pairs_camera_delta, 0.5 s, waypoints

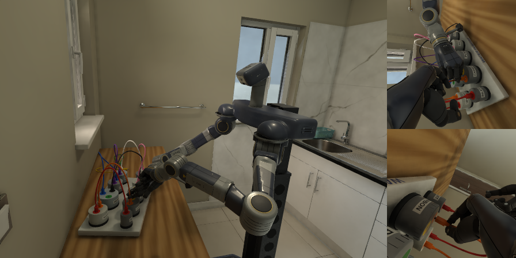R -283 299 968, -83 40 -38, 52 31 -80, 0, tips 12 37 124, 17 51 125, 7 45 62, -11 43 56, -22 42 51. L -206 260 880, -65 75 8, 19 27 -94, 15, tips 17 -26 107, 17 -68 108, 6 -43 74, -10 -40 66, -21 -39 59. Base. Camera 1504, 6 -96 -26

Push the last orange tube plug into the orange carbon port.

R: position x=-6 y=+25 z=+15 rotation rx=+0.8 ry=+0.1 rz=-0.9 thumb thumb_x=+6 thumb_y=+23 thumb_z=-9 index index_x=+5 index_y=-25 index_z=-12 middle middle_x=+0 middle_y=-1 middle_z=+1 ring ring_x=+0 ring_y=+0 ring_z=+0 little little_x=+0 little_y=+0 little_z=+0 | L: position x=-1 y=+1 z=-1 rotation rx=+0.0 ry=+0.0 rz=-0.1 index index_x=+0 index_y=+0 index_z=+0 middle middle_x=+0 middle_y=+0 middle_z=+0 ring ring_x=+0 ring_y=+0 ring_z=+0 little little_x=+0 little_y=+0 little_z=+0 | base forward=+0 left=+0 turn_left=+0.0
